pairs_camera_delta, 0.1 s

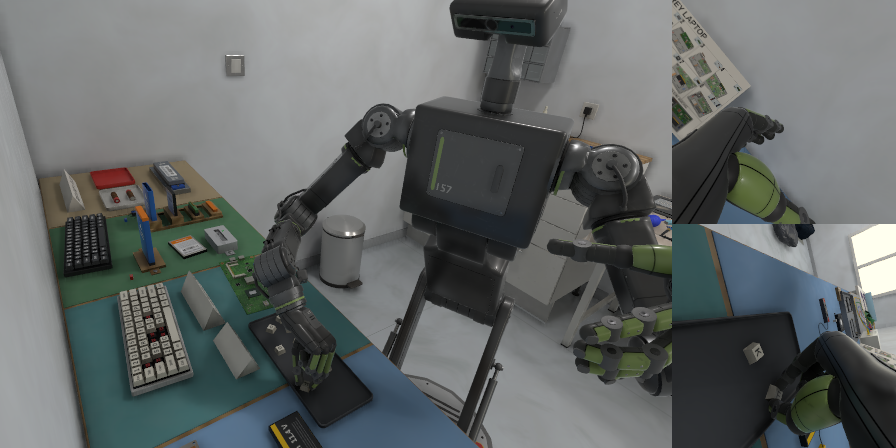R -53 294 759, -20 98 6, 93 21 -30, 3, tips 14 33 124, 16 57 125, 6 43 71, -10 40 63, -21 39 57. L 213 57 361, -97 -2 24, 21 -56 80, 96, tips 15 12 123, 21 -106 124, 4 -106 125, -13 -107 122, -28 -104 102. Base. Camera 633, 8 -88 -46

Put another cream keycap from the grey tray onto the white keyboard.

R: position x=-1 y=-8 z=-4 rotation rx=+0.1 ry=+0.5 rz=+0.2 grip=-2 thumb thumb_x=+2 thumb_y=+8 thumb_z=-2 index index_x=+1 index_y=-8 index_z=-3 middle middle_x=+0 middle_y=+0 middle_z=-2 ring ring_x=+0 ring_y=+0 ring_z=-2 little little_x=+1 little_y=+0 little_z=-2 | L: position x=+0 y=+0 z=+0 rotation rx=+0.0 ry=+0.0 rz=+0.0
